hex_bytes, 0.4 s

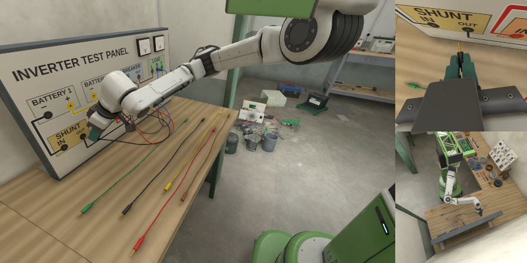R -339 383 497, -57 82 5, 9 0 100, 10. Base. Camera 518, 3 57 82, 100 -5 0

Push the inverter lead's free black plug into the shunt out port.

8408308A96647FCA74FFF800800800
